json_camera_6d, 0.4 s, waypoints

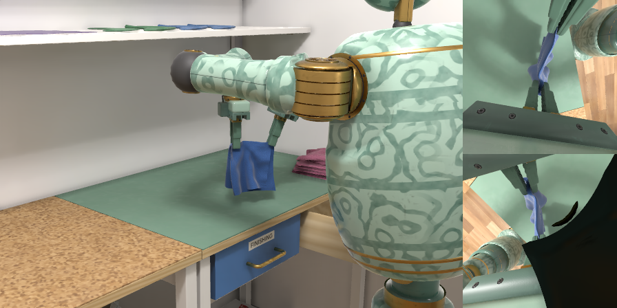R 111 -36 1530, -33 93 13, -28 -23 93, 3. L 11 -28 1503, 0 97 24, 28 23 -93, 8. Base. Camera 1312, 0 -97 -24
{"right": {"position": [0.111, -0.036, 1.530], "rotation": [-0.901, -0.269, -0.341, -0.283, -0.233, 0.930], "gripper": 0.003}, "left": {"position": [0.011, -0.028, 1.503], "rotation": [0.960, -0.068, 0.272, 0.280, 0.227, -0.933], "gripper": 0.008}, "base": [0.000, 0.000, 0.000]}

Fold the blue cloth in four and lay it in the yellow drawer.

{"right": {"position": [0.124, -0.038, 1.543], "rotation": [-0.824, -0.212, -0.525, -0.486, -0.210, 0.848], "gripper": 0.001}, "left": {"position": [0.032, -0.026, 1.491], "rotation": [0.875, -0.122, 0.469, 0.484, 0.204, -0.851], "gripper": 0.005}, "base": [0.000, 0.000, 0.000]}
